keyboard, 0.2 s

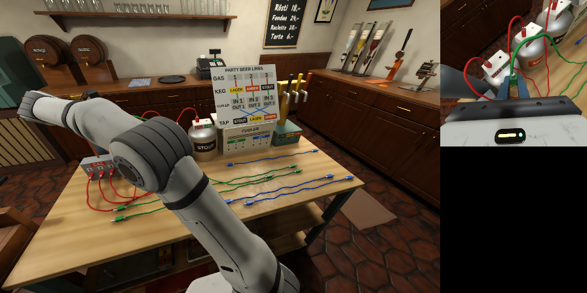R -393 311 516, 19 71 68, 91 13 -39, 15. Base. Camera 1396, 0 60 80, 100 0 0

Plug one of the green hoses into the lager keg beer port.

> a5 r8 w54 i7 q5 l7 x15
